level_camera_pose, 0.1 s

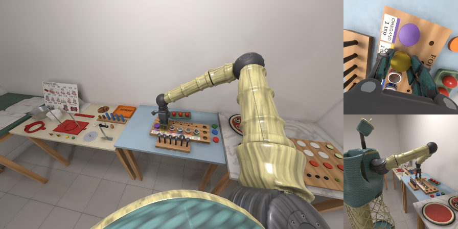R -60 660 633, 0 100 1, 18 -1 98, 45. Base. Head -24 41. Camera 740, 0 66 75, 100 0 0
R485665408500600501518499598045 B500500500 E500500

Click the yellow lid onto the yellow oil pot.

R485666408500600501518499598034
